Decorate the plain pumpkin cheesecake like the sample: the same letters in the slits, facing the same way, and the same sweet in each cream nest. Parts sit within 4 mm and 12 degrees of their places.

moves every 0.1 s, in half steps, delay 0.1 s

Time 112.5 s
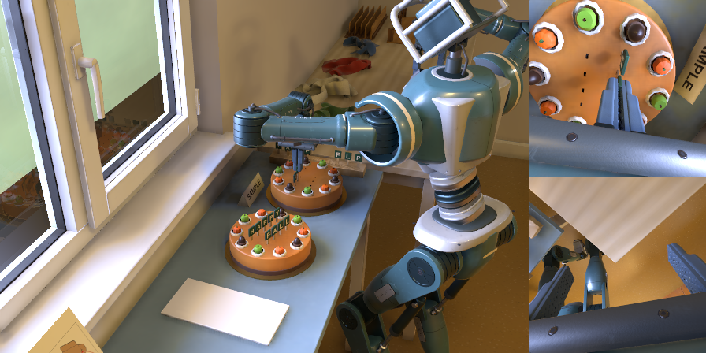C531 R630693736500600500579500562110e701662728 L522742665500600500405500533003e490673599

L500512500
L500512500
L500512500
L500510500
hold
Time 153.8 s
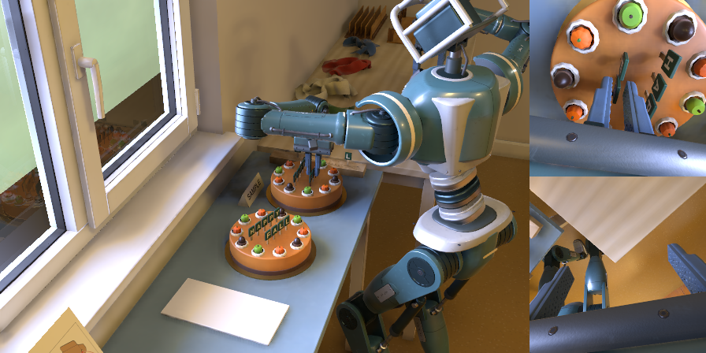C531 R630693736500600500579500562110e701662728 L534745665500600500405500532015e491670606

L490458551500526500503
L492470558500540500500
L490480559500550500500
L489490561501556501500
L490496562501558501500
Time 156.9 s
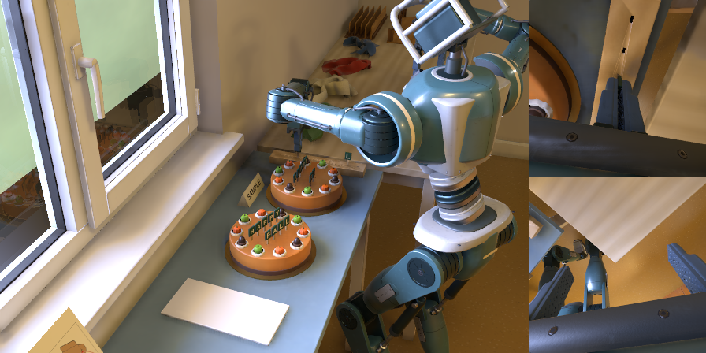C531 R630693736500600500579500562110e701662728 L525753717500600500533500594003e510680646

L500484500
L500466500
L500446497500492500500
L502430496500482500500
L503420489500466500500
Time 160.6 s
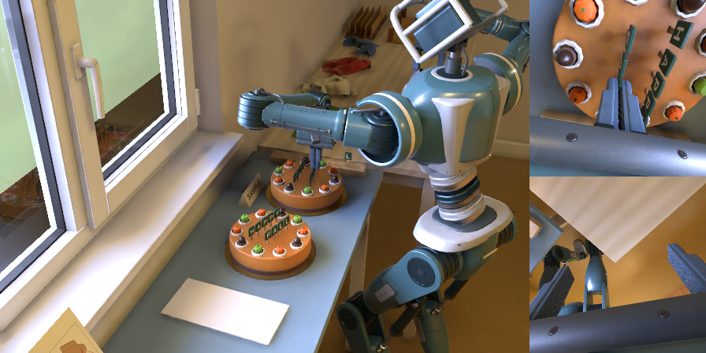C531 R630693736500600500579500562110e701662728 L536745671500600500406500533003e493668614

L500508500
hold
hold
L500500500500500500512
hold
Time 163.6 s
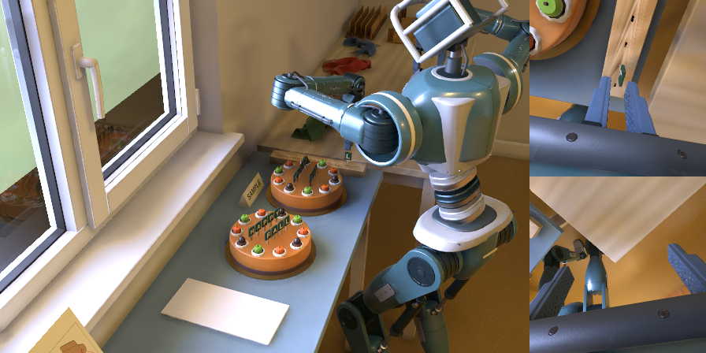C531 R630693736500600500579500562110e701662728 L565746702500600499533501594018e514673651

hold
hold
L500502500
L500516503
L500530503
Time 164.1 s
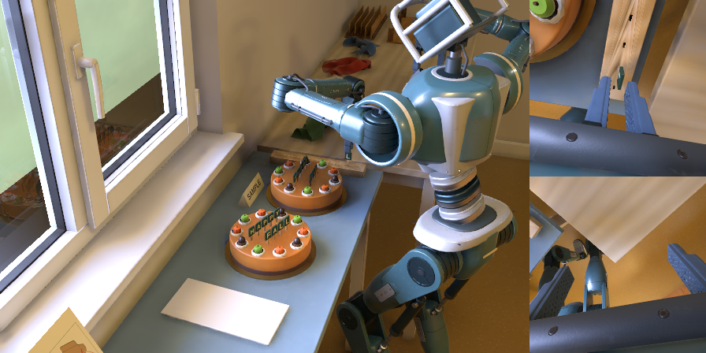C531 R630693736500600500579500562110e701662728 L565746703500600500534500594018e514673650

L500532503
L500526500
L500516500
L500506500500500500482
hold
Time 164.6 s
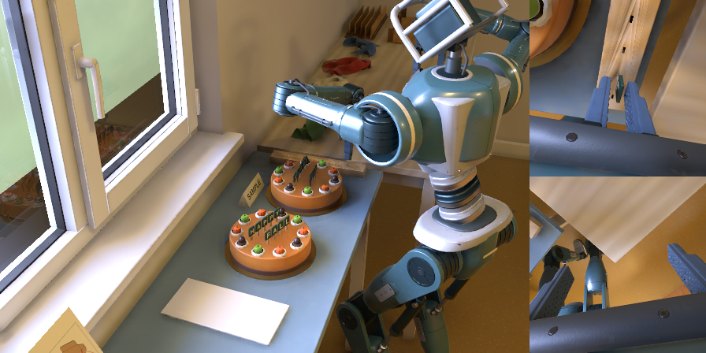C531 R630693736500600500579500562110e701662728 L565753703500600500534500594018e515677651

hold
hold
L500498500
L500484500
L500468500500498500500e499474501
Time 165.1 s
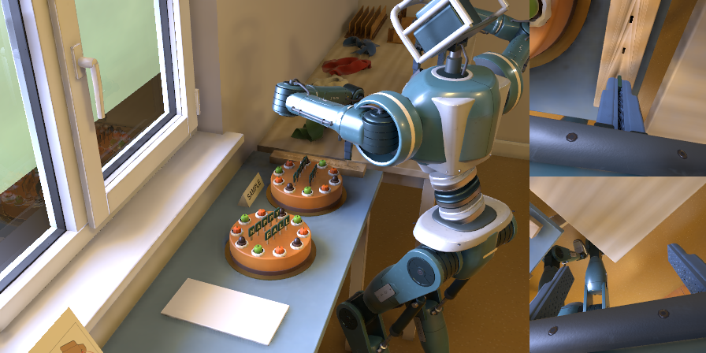C531 R630693736500600500579500562110e701662728 L565753703500600500534500594003e515677651

L500448500500492500500
L499434499500482500500
L494430494500464500500
L490430490500450500500
L485432484499444501500
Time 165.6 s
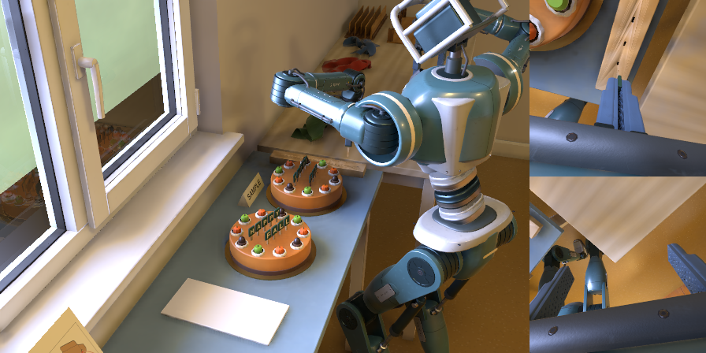C531 R630693736500600500579500562110e701662728 L564739703500600501519499598003e514668649

L478436477497442500500
L468446467499442499500
L458458459500442500500
L451474455500442500500
L447488451499442499500
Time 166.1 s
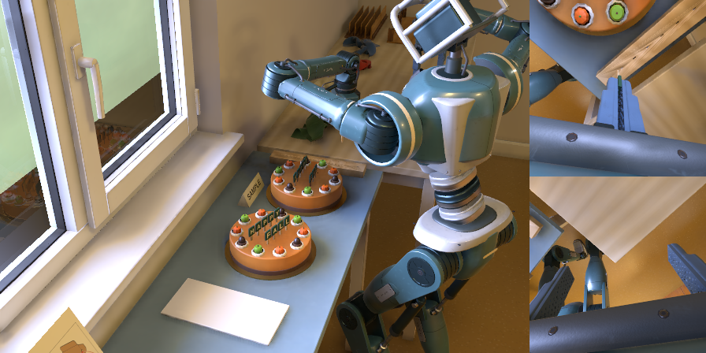C531 R630693736500600500579500562110e701662728 L556722694500600500461500592003e505658637

L447500451500444500500
L449510449500442500500
L452524452499442501500e473498443
L457538461497442500500
L470552471500446500500
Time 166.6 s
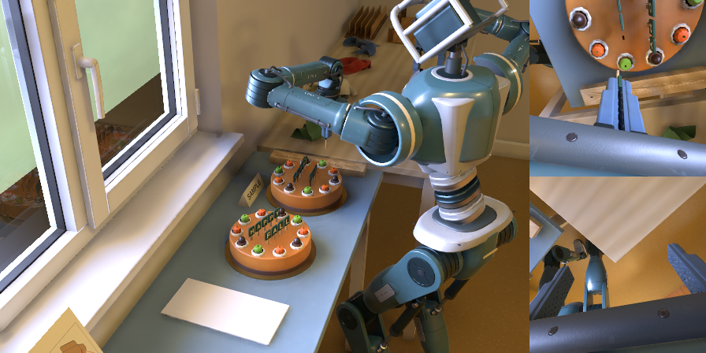C531 R630693736500600500579500562110e701662728 L543724682500600500423500563003e498658624

L479562481500450500500
L490556490500468500500
L496544498
L500524500
L500506500500500500500
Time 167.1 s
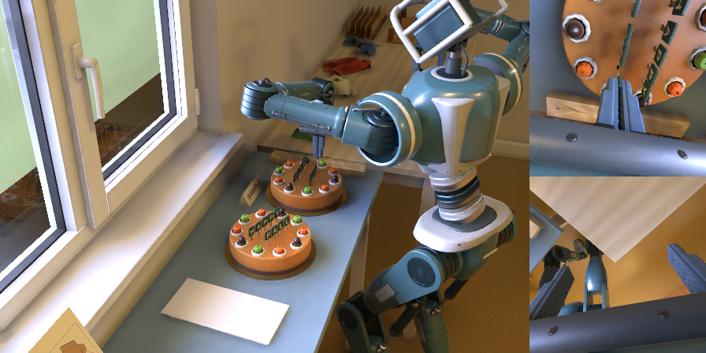C531 R630693736500600500579500562110e701662728 L538738677500600500405500533003e495664620

L500500500
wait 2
L500502500
L500506500
L500510500
L500510500
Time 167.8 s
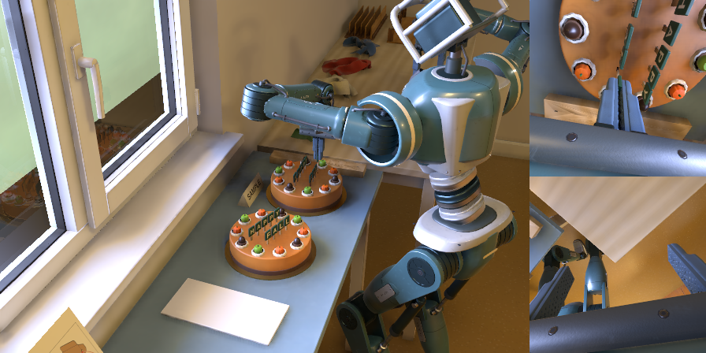C531 R630693736500600500579500562110e701662728 L538740677500600500405500533003e495665620

L500510500
L500512500
L500512500
L500512500
L500510500
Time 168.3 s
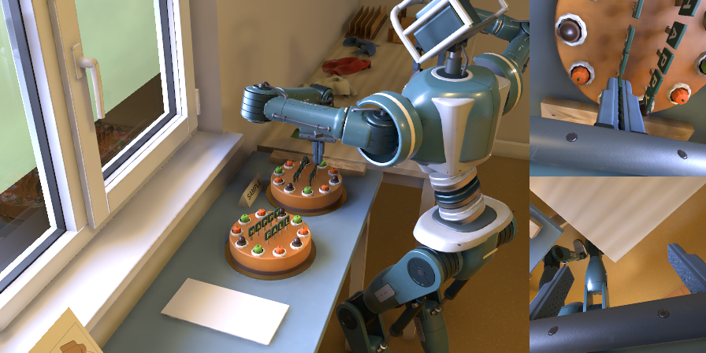C531 R630693736500600500579500562110e701662728 L538743677500600500405500533003e495667620

L500510500
L500512500
L500512500
L500508500
hold
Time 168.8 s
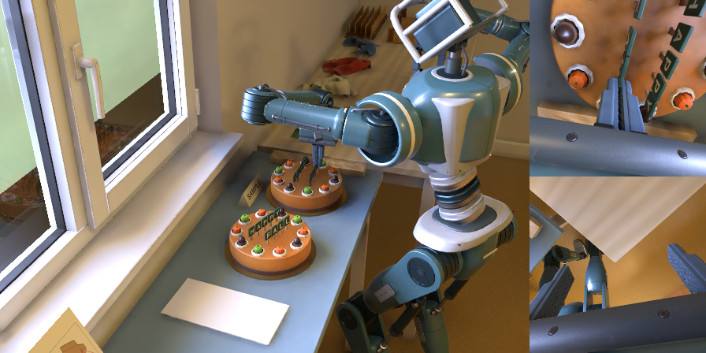C531 R630693736500600500579500562110e701662728 L538746677500600500405500533003e495668621

hold
L500500500500500500512
hold
hold
hold
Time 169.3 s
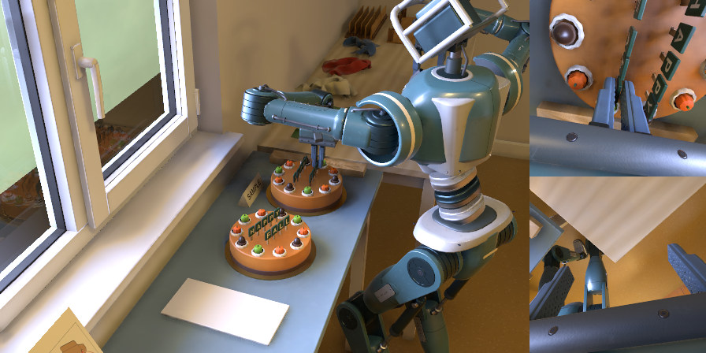C531 R630693736500600500579500562110e701662728 L538746677500600500405500533014e495669621

hold
L500490500
L500476500500500500540
L500454500500500500540
L500432500500500500540
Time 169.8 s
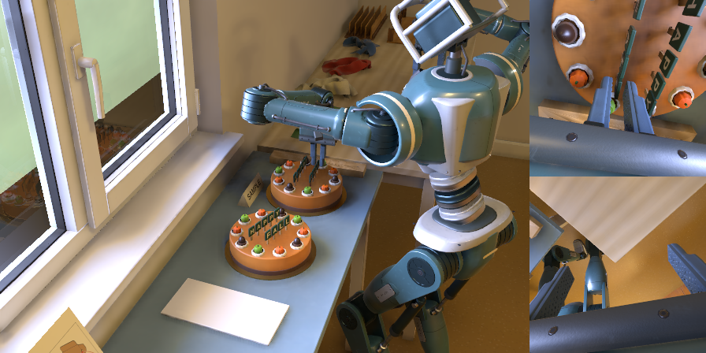C531 R630693736500600500579500562110e701662728 L538744677500600500405500533018e495668620

L496416501500500500540e503456489
L491408503500500500540e503448483
L477414508500500500540e503460483
L462430512500500500540e502476484
L456454515500500500538e499486484
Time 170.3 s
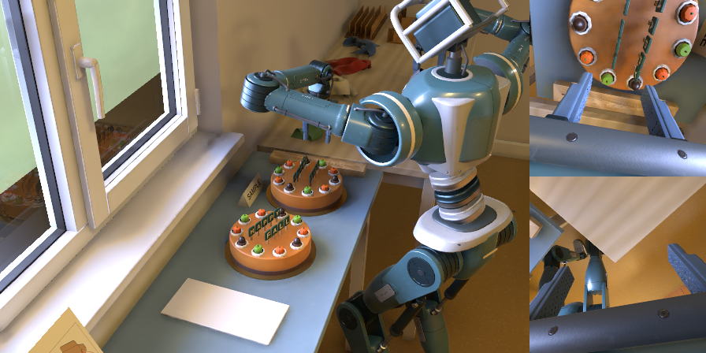C531 R630693736500600500579500562110e701662728 L536722678500600500405500533063e495657616

L462478512
L476492509
L490498504
hold
hold
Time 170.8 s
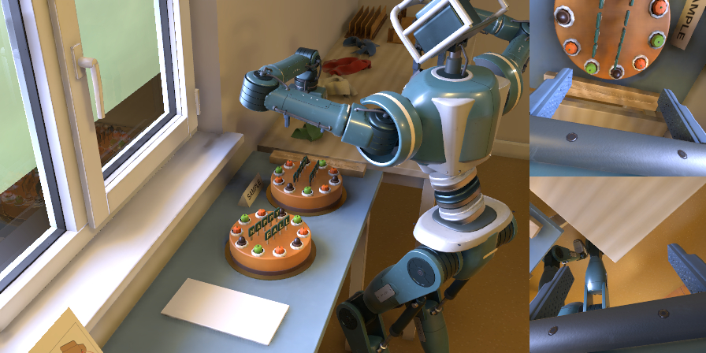C531 R630693736500600500579500562110e701662728 L528716681500600500406500533101e495655614

hold
hold
hold
hold
hold
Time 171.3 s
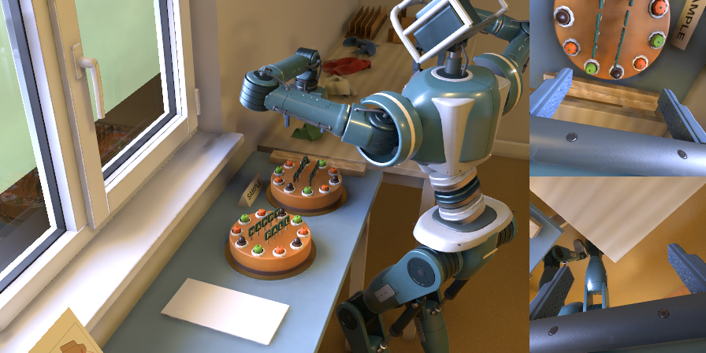C531 R630693736500600500579500562110e701662728 L528716681500600500405500533101e495655614

hold
hold
hold
hold
hold
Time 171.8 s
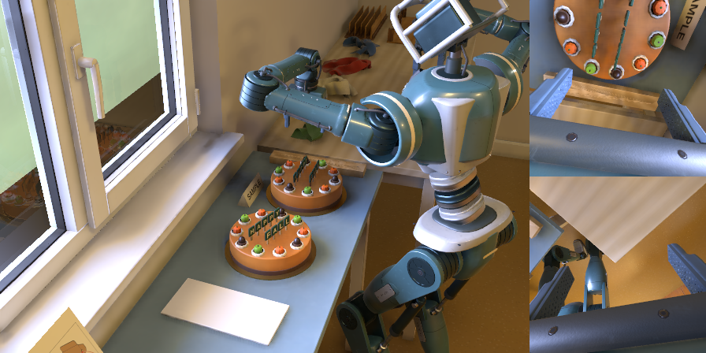C531 R630693736500600500579500562110e701662728 L528716681500600500405500533101e495655614

done
